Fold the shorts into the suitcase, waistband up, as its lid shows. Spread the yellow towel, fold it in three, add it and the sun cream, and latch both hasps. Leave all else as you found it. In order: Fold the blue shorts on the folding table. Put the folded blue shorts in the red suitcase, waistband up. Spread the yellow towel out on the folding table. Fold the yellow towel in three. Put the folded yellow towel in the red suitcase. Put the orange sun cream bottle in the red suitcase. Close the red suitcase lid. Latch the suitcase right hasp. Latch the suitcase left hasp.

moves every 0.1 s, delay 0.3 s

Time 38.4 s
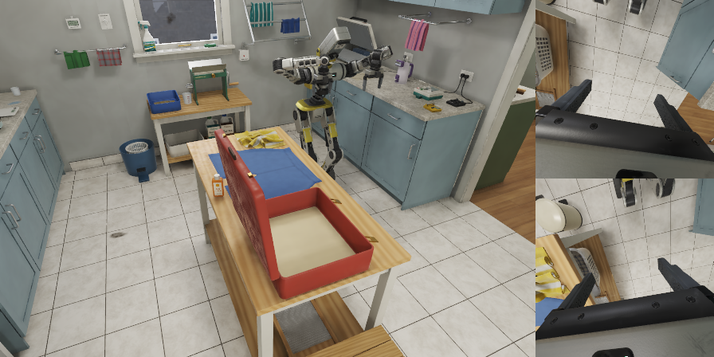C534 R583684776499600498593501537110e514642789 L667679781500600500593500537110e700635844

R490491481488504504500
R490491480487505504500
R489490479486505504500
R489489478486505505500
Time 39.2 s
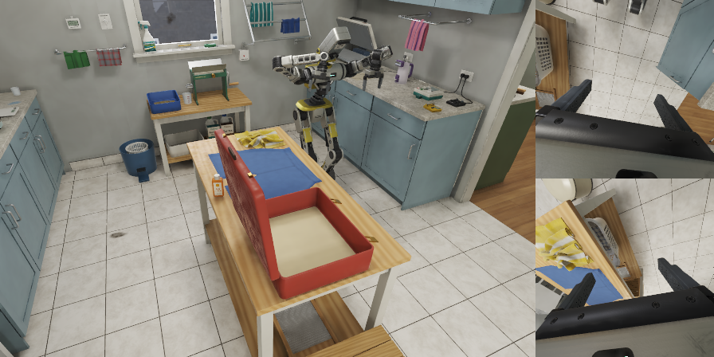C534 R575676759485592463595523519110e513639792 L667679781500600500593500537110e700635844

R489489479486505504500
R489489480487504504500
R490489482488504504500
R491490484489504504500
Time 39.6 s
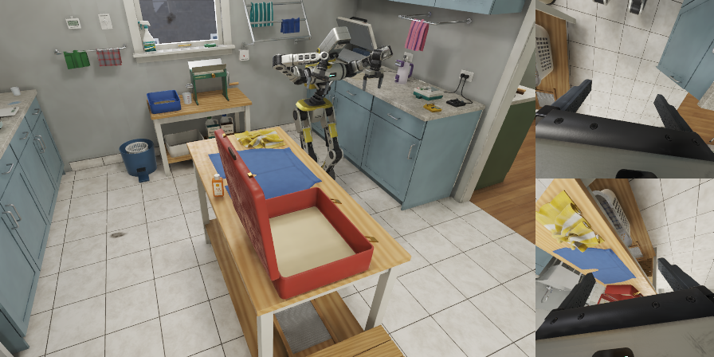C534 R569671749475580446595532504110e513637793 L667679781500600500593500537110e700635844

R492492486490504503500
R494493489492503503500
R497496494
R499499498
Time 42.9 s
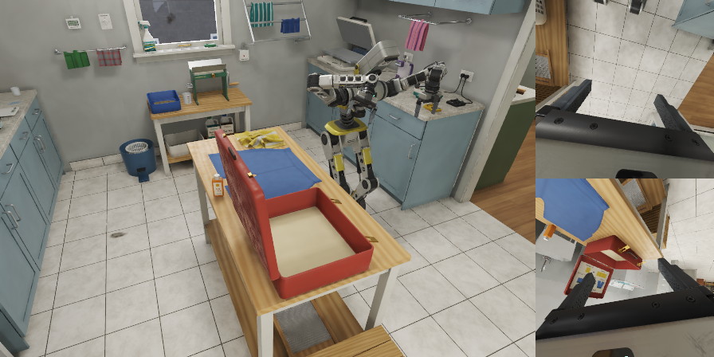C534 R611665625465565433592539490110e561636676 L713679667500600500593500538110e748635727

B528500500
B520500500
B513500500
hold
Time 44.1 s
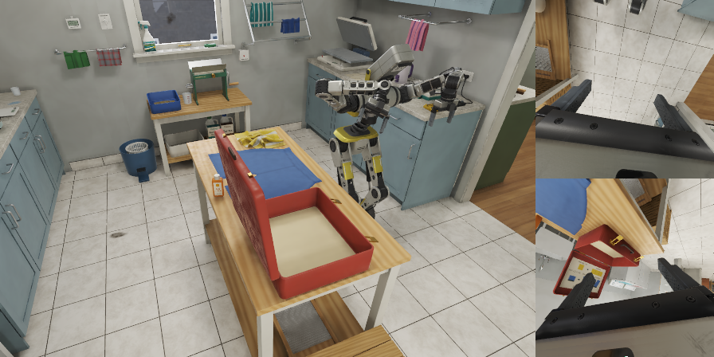C534 R613665604462565434591539485110e564636661 L717679641500600500595500533110e754635700

B516499448
R499501500 B517499443
B519499437
R499500500 B521499433
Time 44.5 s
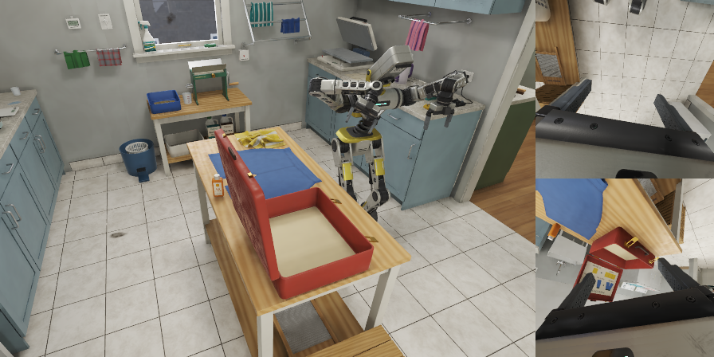C534 R597665605453565440588539473110e555636668 L705679627500600500598500520110e748635680

B522499430
B523498426
R500500501500501500500 L499500500 B523498423
B524498421
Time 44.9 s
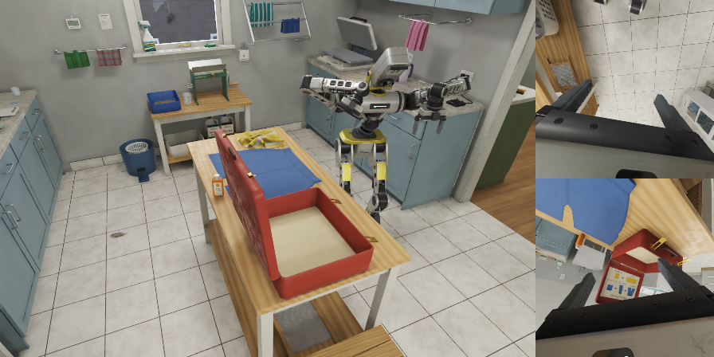C534 R573665610443565450581539456110e545636681 L684679611500600500600500500110e737635653

R500500500 B525498420
B525498418
B525498417
B525498417
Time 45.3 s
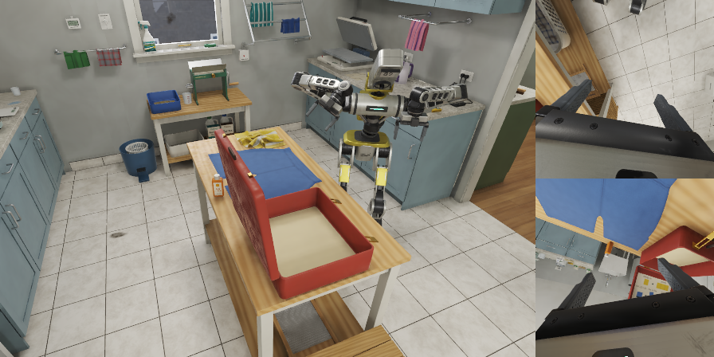C534 R547665623432565466568538438110e536636698 L654679597500600500597500476110e715635625

B525498418
B525498419
B524498421
B524499423
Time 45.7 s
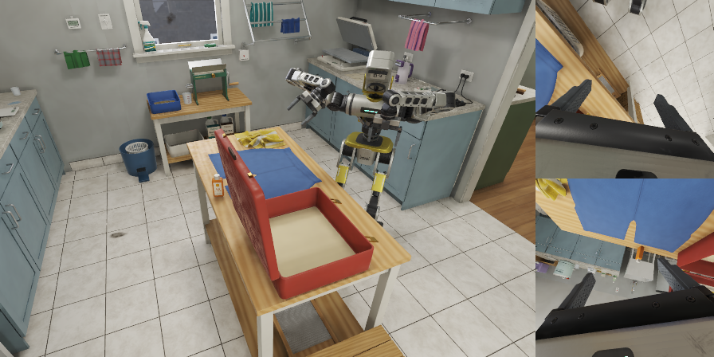C534 R523665643426565484550538422110e532636718 L620679590500600500588500452110e686635602

B523499425
B522499429
B520498433
B519498437
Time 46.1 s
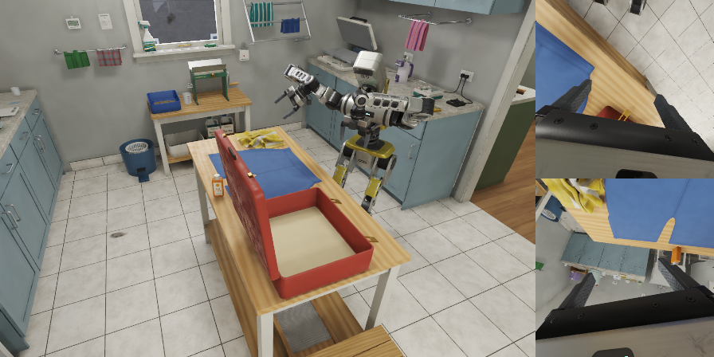C534 R506665666424565503530538413110e532636737 L587679592500600500574500432110e654635587

B518499441
L501500500 B517500446
L501500499 B515500452
B513499458
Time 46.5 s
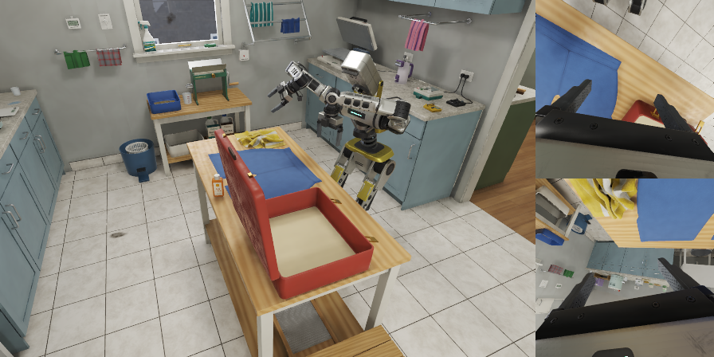C534 R496665689426565518511538408110e536636753 L560679600500600500558500419110e626635582

R500500499 B511499463
B509500469
B507500476
L501500499 B505500484
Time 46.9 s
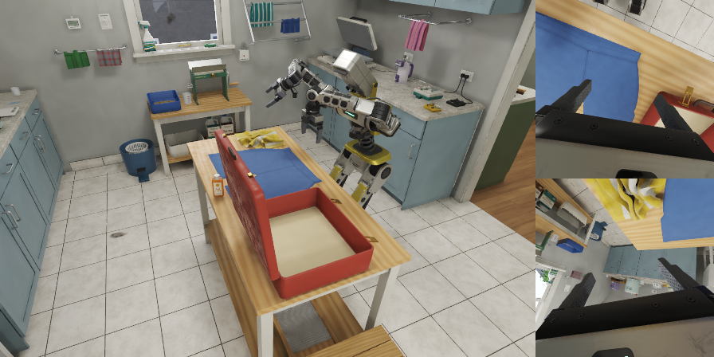C534 R492665706430565529498538408110e541636762 L543679608500600500546500411110e607635581

R500499499500499500500 B503500490
hold
hold
R501501499500500500497 L501501500500500500497
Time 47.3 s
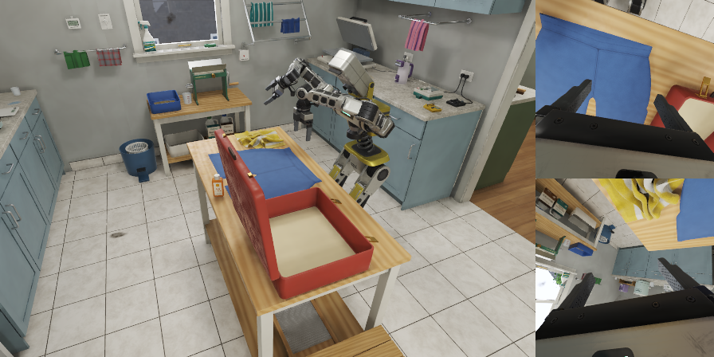C534 R491665714432565533492539408110e543636766 L536679613500600500540500408110e599635581

R503508496499499497500 L502506498
R505516493498498494497 L503512496500500500496
R507521490498497492500 L504516494
R508525488497497491496 L505519494500500500495
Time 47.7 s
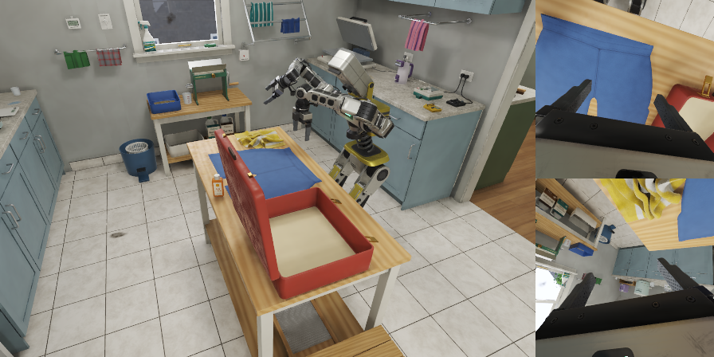C534 R491666713432566533493538408107e543636766 L536679613500600500540500408107e599635580

R509527486497497490500 L506521494
R511530486497496489495 L507522493500501500496
R512532485496496488500 L507524492
R512533484496496487495 L507525492500500500495
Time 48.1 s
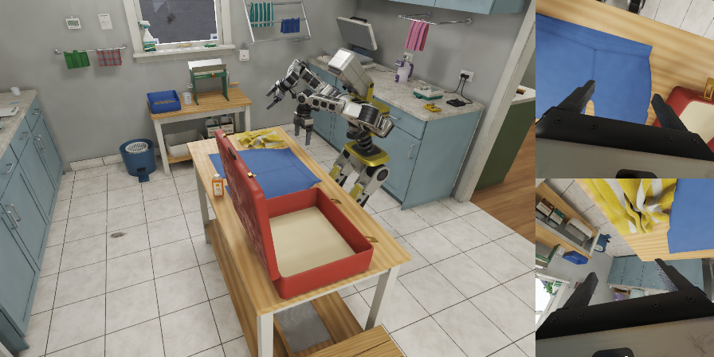C534 R494674710438573528500536407100e541638765 L537685611500600500540500408099e601638577

R512534483496495487500e492507494 L508526492e508508490
R513534483496495487495 L508527491500500500495e508508491
R513534483496496487500 L508526491
R513534482495496486495 L508526491500501500495
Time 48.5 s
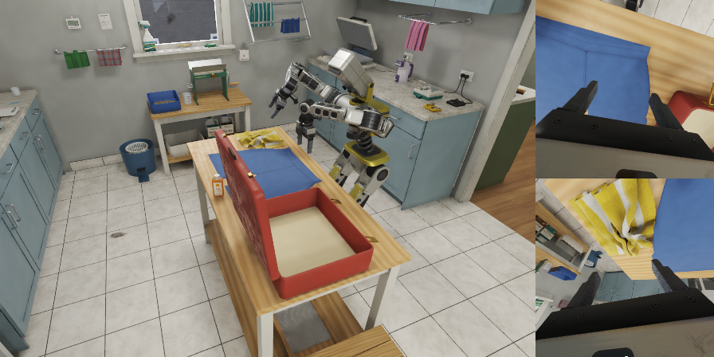C534 R500690702453586519513529405090e536643762 L541697607500600500539500408090e604643571

R513533483495495487500 L508526492
R513532484496495487496 L508526492500500500496
R512531484496496488500 L507525492
R511529485496496489497e492512491 L506523492500500500496
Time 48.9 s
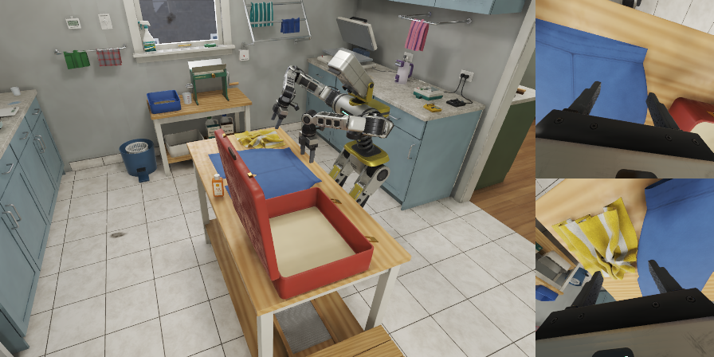C534 R506705694471595511525518405080e532649759 L544709603500600500538500408080e607648567

R510526487497496490500e493510492 L507521493
R510524488497497490497e494510493 L506519494500501500500
R509521489497497491500 L505517495
R507517492498497493500 L504513495
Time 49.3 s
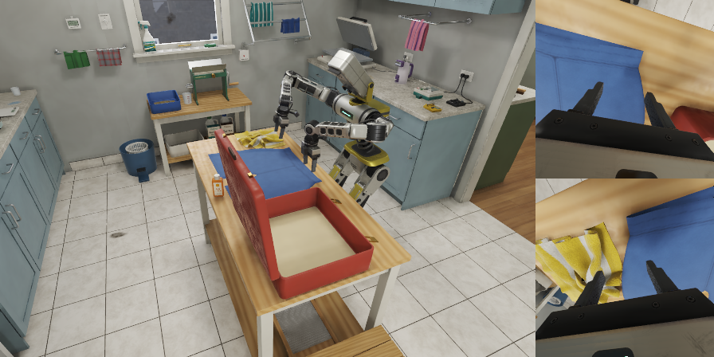C534 R511718687488599504533508406073e528654755 L547720600500600500538500408072e610653564

R504509495 L503507497
R501503498499500499500 L501502499500500500497
R500500500
hold
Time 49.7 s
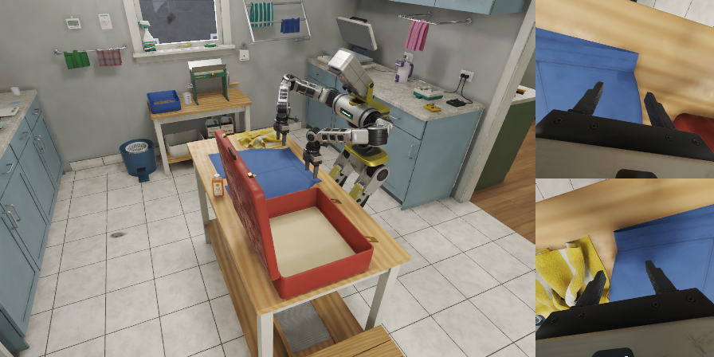C534 R514726683499600501538501407070e527658753 L549726598500600500538500407072e611656563

hold
hold
R501508502501500500490 L501509500500500500491
R502517503 L502517500e498503500
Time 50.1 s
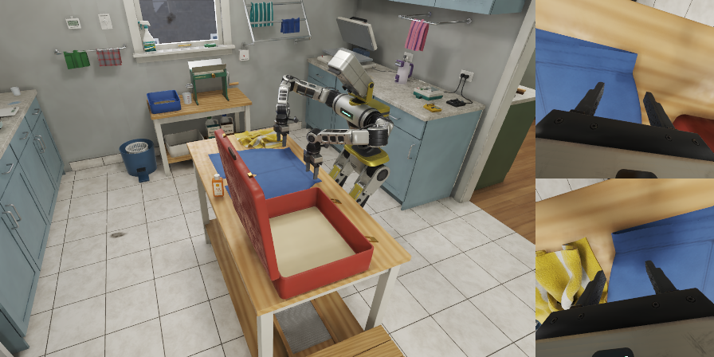C534 R514727683500600500538500407070e526658753 L550727597500600500538500407069e611656563

R502521503 L503521499
R501520503 L502520499
R501518502 L502519499
R500515501 L501515500
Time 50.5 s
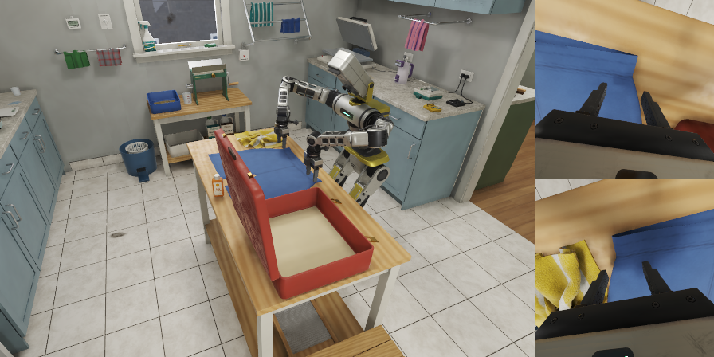C534 R515733684500600501538501407060e526661753 L550733597500600500538500407060e610657563

R500511500 L500511500
R500508500 L500508500
R500506500 L500505500
R500505500 L500505500
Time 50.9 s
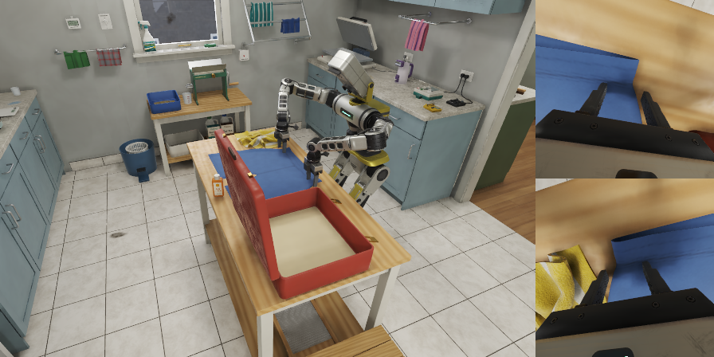C534 R515740685500600501538501407060e525664752 L551740597500600500538500407060e609661562

hold
L501505499
hold
hold
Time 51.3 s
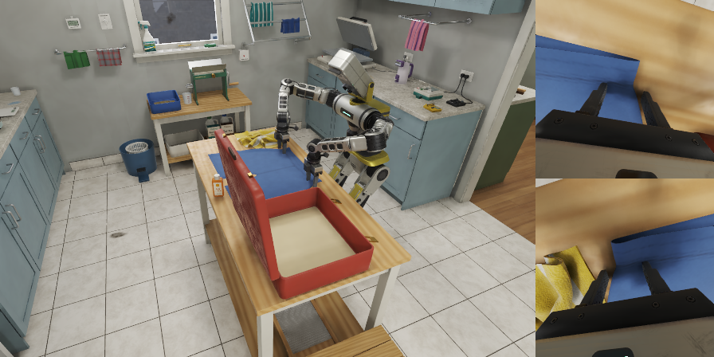C534 R515740684500600500538500407060e525664753 L551740597499600501538501407060e609661562

R500503499501500501492 L500503501499500499491
R501502497501500501483 L499502502499500499483
R501502497 L499502502
R501502498501500500492 L499502502499499499490
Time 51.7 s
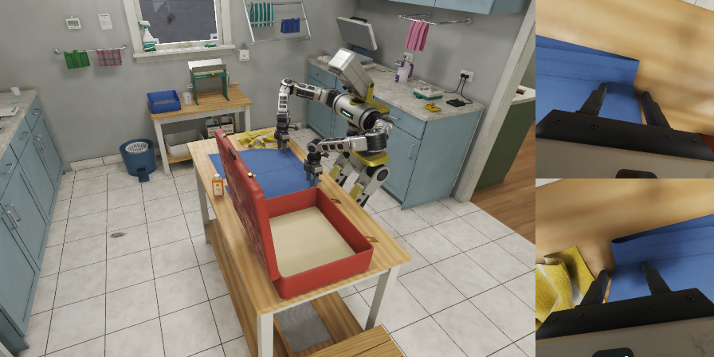C534 R515740684500600500538500407060e525664753 L551740597499600501538501407056e610661562

R501502497 L499502503
R501502497501500500490 L499502503499500500492
R501502497 L499502504
R501502497500500500492 L499502503500500500491
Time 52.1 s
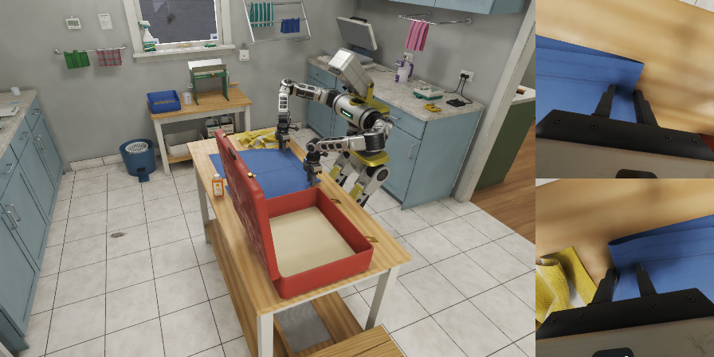C534 R516740683500600500538500407035e525664751 L550740599500600501538500408033e608661563

R502502496500500500500 L499502504
R501502497501500500493 L499502503500500499493
R501502497 L498502504
R502502497500500500495 L499502503500500500495
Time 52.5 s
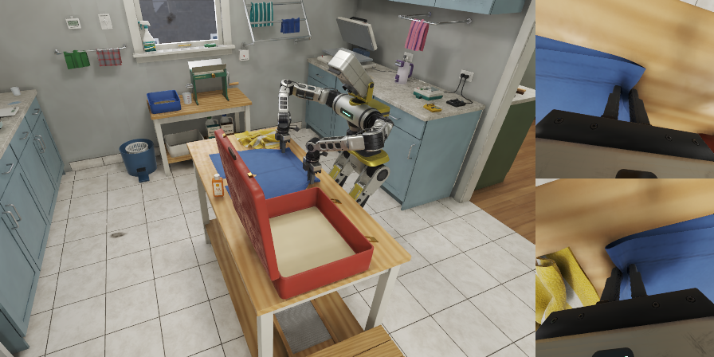C534 R517740681500600500538500407017e524664750 L550740600499600500538501408017e607661563

R502502496500500500495 L499502504500500500495
R502502497 L499503503
hold
hold
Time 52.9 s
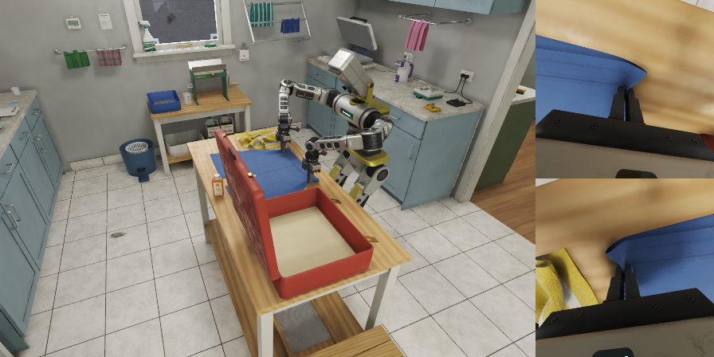C534 R517740680499600500538500407004e524664748 L549740602500600500538500408005e606661564

R500502500500500499490 L500503501500500500490
hold
hold
R502499500 L502499501
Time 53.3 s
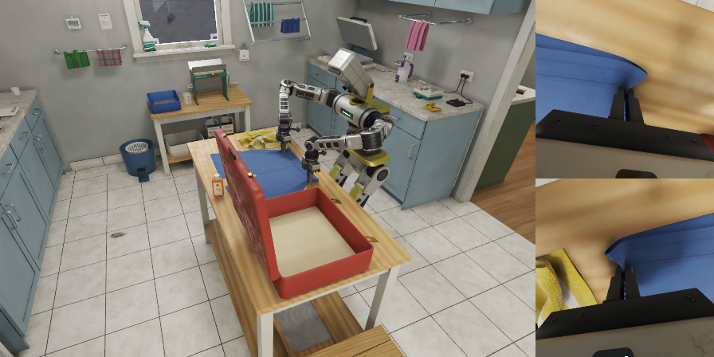C534 R517740679499600500538500407004e524664748 L549740602500600500538500408004e605661564

R504496501 L504496502
R508494503 L508494503
R511494504 L511495504
R513497505e502494504 L513497505
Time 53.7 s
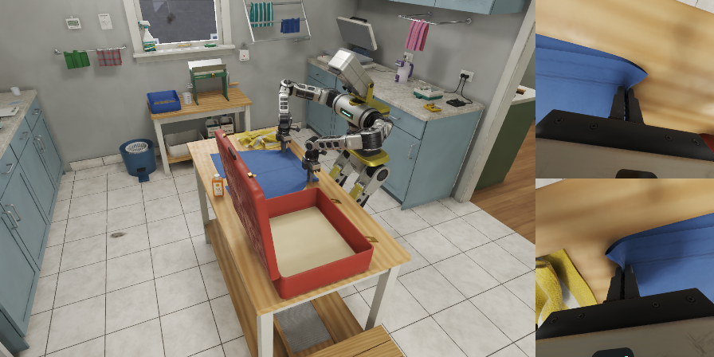C534 R518739680500600500538500407004e524664748 L549739602500600500538500408004e606660564

R515500505 L515499505
R517500506 L517500506
R517500506 L518500506e508496498
R517500507 L518500506
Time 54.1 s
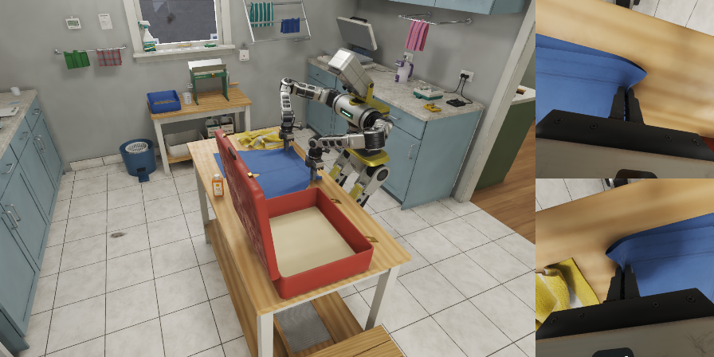C534 R523738681500600500538500407004e525662750 L554738604500600500538500408004e608659563

R518500507 L518500507
R519500507 L518500507500500499500
R518500507 L518500506
R517500506 L518500506
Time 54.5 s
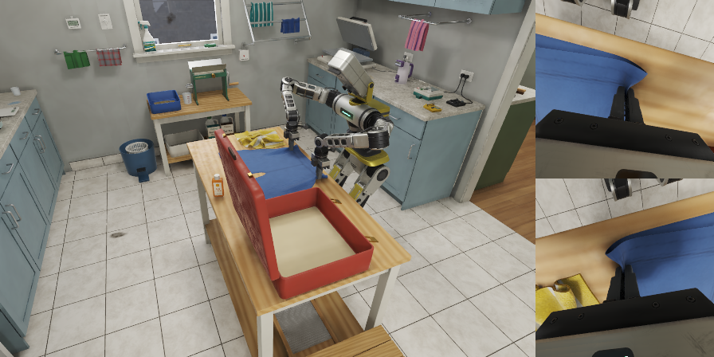C534 R531738685500600500538500407004e526662753 L563738607500600500538500408004e613658561

R517500506 L518500506
R516500506 L516500505
R514500505e501496500 L514500505
R512500504 L512500505
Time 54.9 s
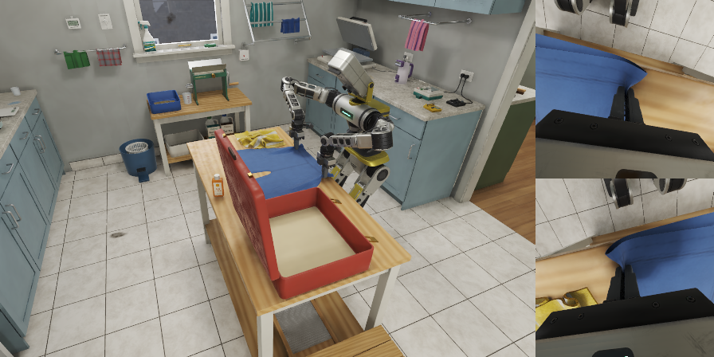C534 R539738687500600500538500407004e526662755 L571738610500600500538500408004e617658560

R510500504 L510501504
R506501503 L506501502
L502500500
hold
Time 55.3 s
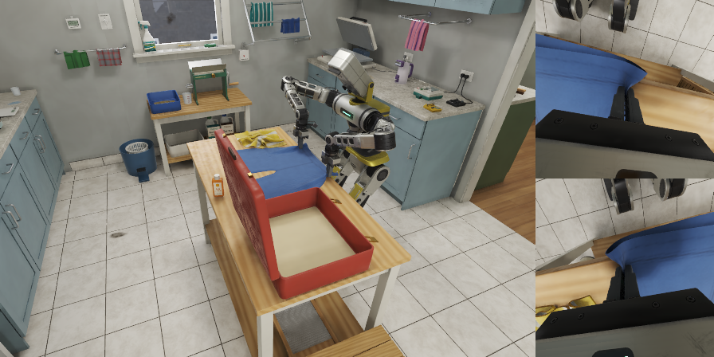C534 R545738689500600500538500407004e527661756 L576738612500600500538500408004e619659559

hold
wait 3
L502500496500500500526
L504500491500500500540
L505499488500500500540
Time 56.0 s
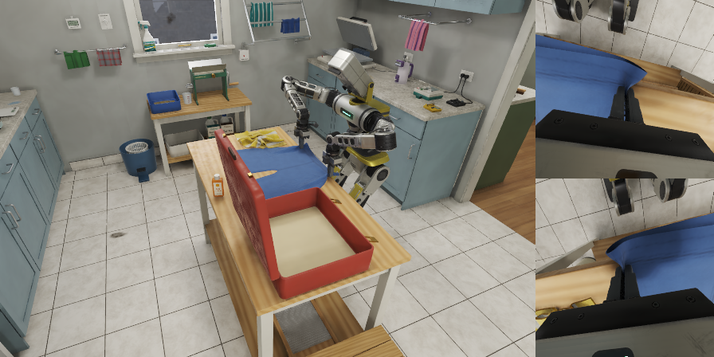C534 R545738690500600500538500407004e527661756 L577738612500600500538500408004e619659559

L505497487500500500515
L503489490
L500479495e512491499
L497469498e508486502
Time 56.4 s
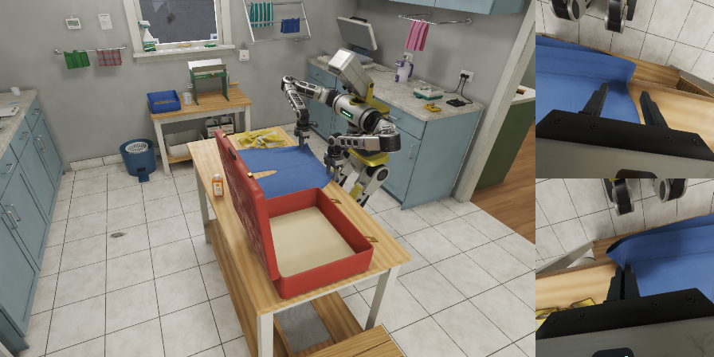C534 R545738690500600500538500407004e527661756 L579737607500600500538500408060e626660557

L494465497500499500500e507486503
L489475495500492502500e502491503
L484487493499483503500e497494502
L480491492499478504500e493493504
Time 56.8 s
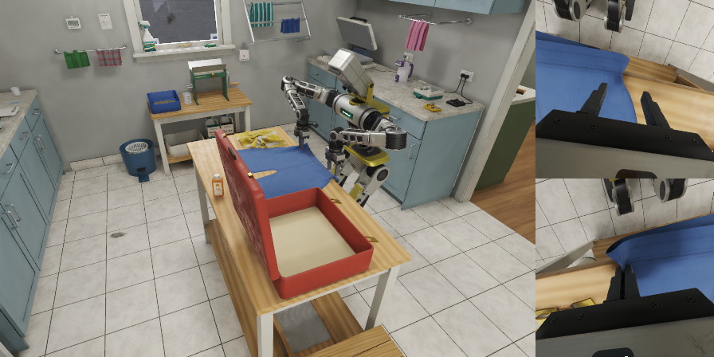C534 R545738690500600500538500407004e527661756 L578727605500600500538500408060e629657557

L478491491499475505500
L476490490499472505500
L473490489499470506500
L471490488500468507500
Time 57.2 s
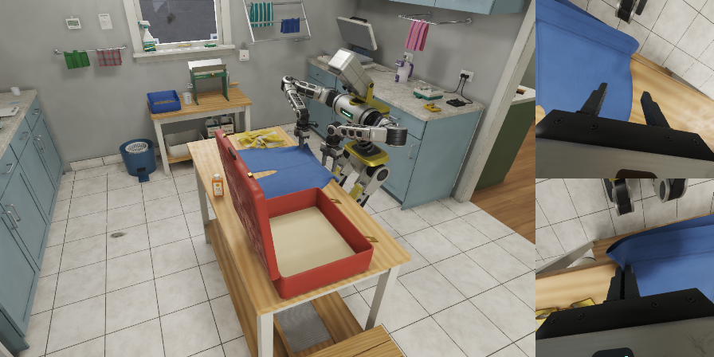C534 R545738690500600500538500407004e527661756 L569720602494600498565502424060e628652559

L471490487501466508500e490491506
L469490486501464508500
L467490486502463509500
L466492486502462510500
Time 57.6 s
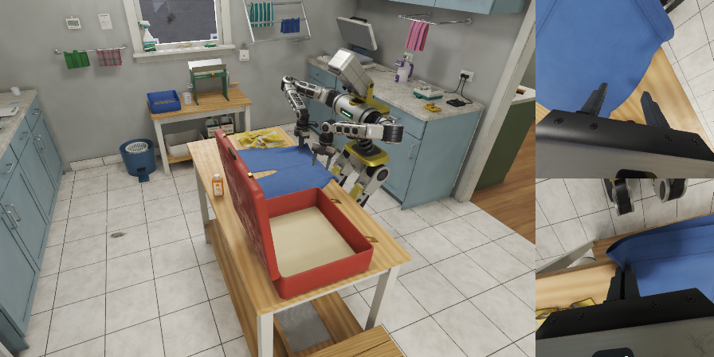C534 R545738690500600500538500407004e527661756 L557715596487599493593510464060e624649561

L466493485503461511500
L465495485504461512500e484495508
L465497484505460513500e483495509
L465499484505460513500
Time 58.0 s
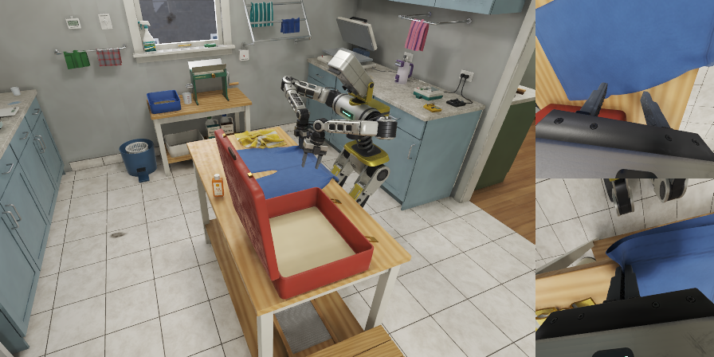C534 R545738690500600500538500407004e527661756 L542711590478597486595524521060e617647564

L466501485506461514500
L466503485506462515500
L466505484506463515500
L467507485507464515500
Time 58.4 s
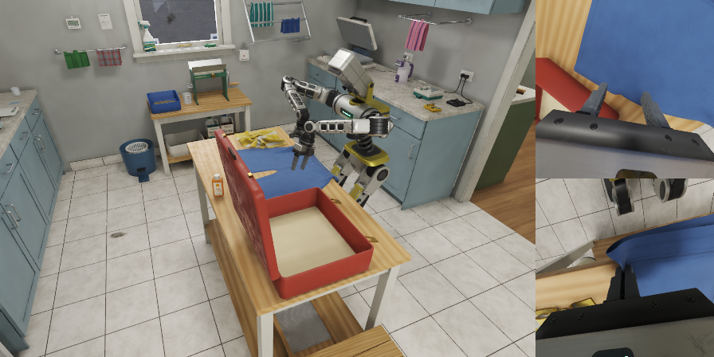C534 R545738690500600500538500407004e527661756 L526711583470593478559536572060e608646568

L468508486507465515500e478506512
L469509486507467516500e479507512
L470510486507469516500e480509512
L472511487507471515500e480512512
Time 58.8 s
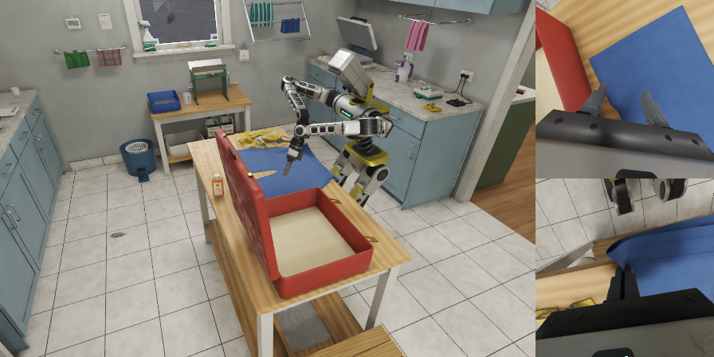C534 R545738690500600500538500407004e527661756 L513713577465589471511535593060e601648571

L474510489507473515500
L476509490506475514500
L478508490506478513500
L480508491505481512500
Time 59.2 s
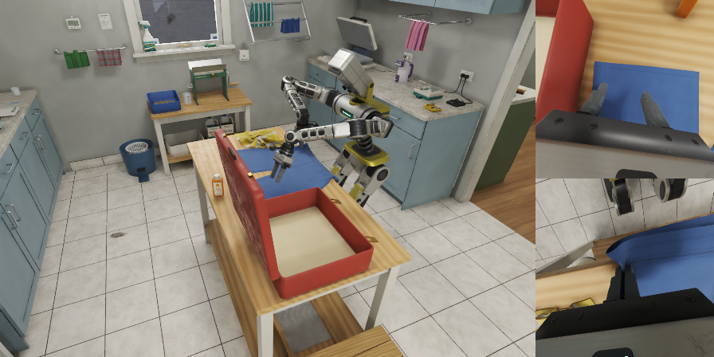C534 R545738690500600500538500407004e527661756 L499718570460583462455519587060e589654578

L484507492504484511500
L491504496502491506500
L498501499501497502500
L500499500
